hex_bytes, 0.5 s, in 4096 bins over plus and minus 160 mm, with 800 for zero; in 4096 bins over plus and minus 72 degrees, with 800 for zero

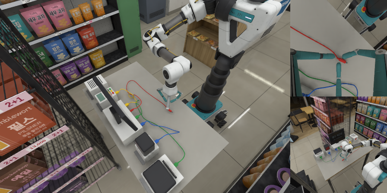R 100 778 509, 0 100 0, 74 0 -67, 25, tips 0 -19 167, 16 10 168, -16 10 168. Base. Camera 801, -5 80 60, 100 6 0

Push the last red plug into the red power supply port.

70E8719F87FD802724DBA800800800800800800800800800800800800
